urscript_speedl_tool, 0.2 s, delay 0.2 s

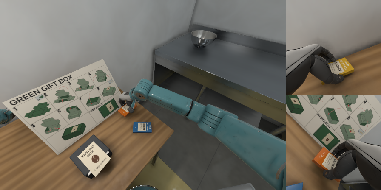R -88 518 386, 0 100 0, -78 0 63, 53, tips 15 12 124, 21 80 125, 4 80 125. L -618 535 370, 26 88 39, 75 7 -66, 50, tips 16 -14 124, 21 -76 125, 4 -82 125. Base. Head -8 47. Camera 1359, 0 73 68, 100 0 0

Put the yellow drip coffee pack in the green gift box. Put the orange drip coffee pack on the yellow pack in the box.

speedl(in_tool([0.000, 0.000, 0.000, 0.00, 0.00, 0.00]), a=5) # right
rq_move(153) # right
set_thumb([0.000, 0.000, 0.000]) # right
set_index([0.000, 0.000, 0.000]) # right
set_middle([0.000, 0.000, 0.000]) # right
speedl(in_tool([-0.002, 0.001, -0.006, 0.00, 0.00, 0.00]), a=5) # left
rq_move(162) # left
set_thumb([0.000, 0.000, 0.000]) # left
set_index([0.000, 0.000, 0.000]) # left
set_middle([0.000, 0.000, 0.000]) # left
set_base([0.000, 0.000, 0.00])
set_head([0.00, 0.00])
